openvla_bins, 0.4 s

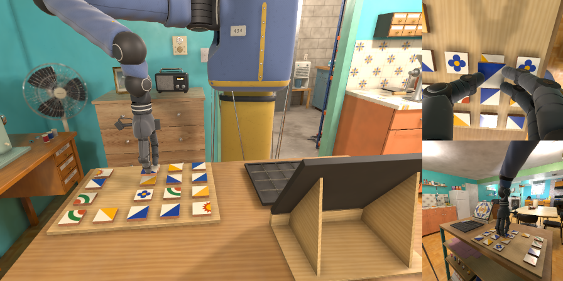R -207 79 759, 2 93 38, -9 -37 92, 28, tips 0 -26 176, 15 25 178, -15 25 178. Camera 1296, -2 -92 -39

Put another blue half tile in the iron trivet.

223 123 134 128 128 128 22 128 128 128 128 128 128 128 128 128
